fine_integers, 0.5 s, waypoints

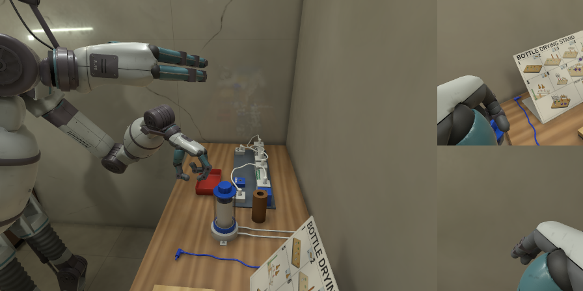R 686 -140 648, 31 93 -21, 95 -32 1, 119, tips 21 -14 152, 30 130 154, 6 130 155. L 679 52 246, 12 -34 -93, -97 14 -18, 13, tips 24 -35 133, 26 -82 135, 9 -55 93. Base. Camera 842 -647 724, -10 89 -44, 99 11 -1
68610,-14015,64841,-16175,-11709,-13192,11900,2135,-1358,15191,2993,12958,15360,577,13027,15451,67946,5223,24567,19043,-22726,5175,1306,2431,-3474,13327,2576,-8178,13545,883,-5461,9251,0,0,0

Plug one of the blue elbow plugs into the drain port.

68582,-13971,64865,-16174,-11714,-13195,11900,2125,-1353,15192,2996,12954,15362,572,13023,15453,62718,-1165,6443,18602,-21268,4142,1323,2435,-3453,13329,2577,-8183,13541,884,-5462,9263,-1,0,-2
